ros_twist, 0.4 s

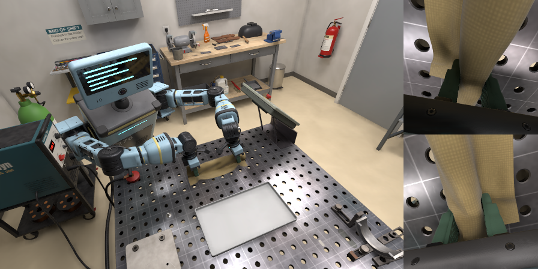R 515 115 16, 4 8 -100, 92 -40 1, 29. L 611 328 17, 8 19 -98, -91 41 0, 25. Base. Camera 1079 -278 807, -60 49 -63, 68 73 -8

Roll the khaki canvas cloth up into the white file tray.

right_twist: {linear: {x: 0.014, y: -0.006, z: 0.026}, angular: {x: -0.04, y: -0.07, z: -0.01}}
right_gripper: {position: 0.025}
left_twist: {linear: {x: 0.010, y: -0.006, z: 0.024}, angular: {x: -0.02, y: -0.08, z: 0.01}}
left_gripper: {position: 0.021}
cmd_vel: {linear: {x: 0.000, y: 0.000}, angular: {z: 0.000}}
